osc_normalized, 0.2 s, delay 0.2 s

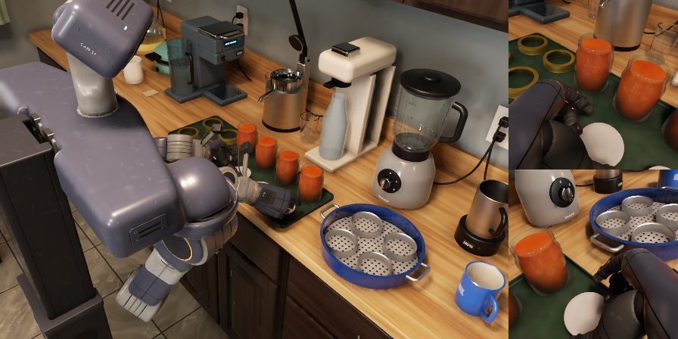R 473 -13 51, 60 33 -73, 48 -87 1, 50, tips 15 3 125, 15 91 126, 6 44 74, -10 40 66, -21 39 59. L 471 194 52, 56 -39 -73, -57 -82 -1, 50, tips 15 -3 125, 15 -91 126, 6 -44 74, -10 -40 65, -21 -39 59. Base. Camera -192 -668 841, 52 61 -60, 77 -64 2

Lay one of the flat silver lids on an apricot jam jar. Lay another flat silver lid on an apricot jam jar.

[0.000, 0.000, 0.000, 0.000, 0.000, 0.000, -0.14, 0.000, 0.000, 0.000, 0.000, 0.000, 0.000, 0.000, 0.000, 0.000, 0.000, 0.000, 0.000, 0.000, 0.000, 0.000, 0.000, 0.000, 0.000, 0.000, 0.000, 0.000, -0.14, 0.000, 0.000, 0.000, 0.000, 0.000, 0.000, 0.000, 0.000, 0.000, 0.000, 0.000, 0.000, 0.000, 0.000, 0.000, 0.000, 0.000, 0.000]
